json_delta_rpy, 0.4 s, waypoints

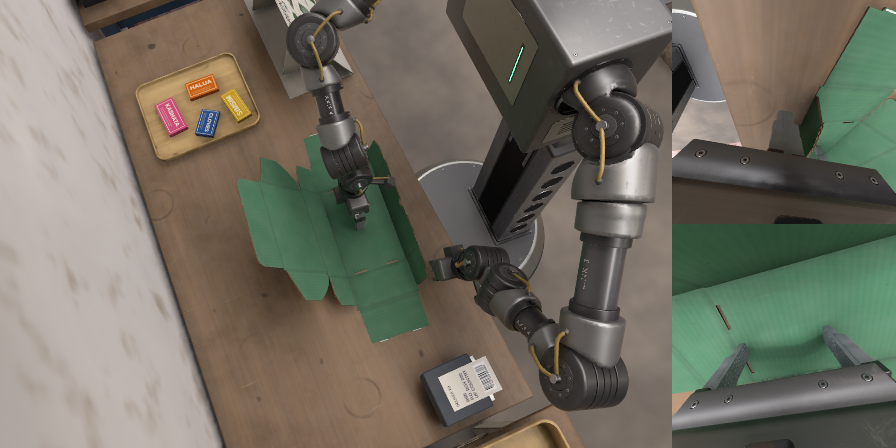R 417 12 15, 5 0 -100, 4 100 0, 104. L 284 238 37, 26 -33 -91, 96 -4 29, 0. Base. Camera 557 524 1325, -6 -35 -94, -94 34 -6

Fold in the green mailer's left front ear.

{"right": {"position": {"x": -1.0, "y": 0.0, "z": -16.1}, "rotation": {"roll": 0.0, "pitch": -0.2, "yaw": 0.4}, "grip": 0.95}, "left": {"position": {"x": 2.4, "y": 1.3, "z": -5.5}, "rotation": {"roll": 0.5, "pitch": -1.2, "yaw": 0.4}}, "base": {"forward": -0.1, "left": 0.0, "turn_left": 0.0}}
